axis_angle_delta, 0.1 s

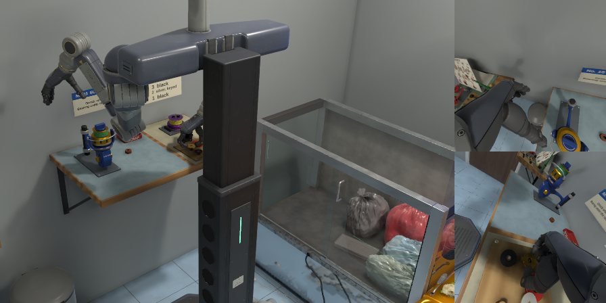R 381 -229 11, 0 0 -100, 37 93 0, 16, tips 17 25 107, 17 67 108, 6 44 69, -10 40 61, -21 39 55. L 500 215 301, 8 -28 -96, -72 -68 14, 96, tips 15 12 123, 21 -106 124, 4 -106 125, -13 -107 122, -28 -104 102. Base. Camera -1107 882 987, 66 -58 -47, -65 -76 2

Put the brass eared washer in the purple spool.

right position: 0.4 -0.1 1.7; rotation: 0.00 0.01 -1.00 2.3; gripper: 1.2; thumb: 0.0 0.1 -0.1; index: 0.0 -0.3 -0.1; middle: 0.0 0.0 -0.1; ring: 0.0 0.1 -0.2; little: 0.0 0.0 -0.1
left position: 0.0 0.0 0.0
base: 0.0 0.0 0.0
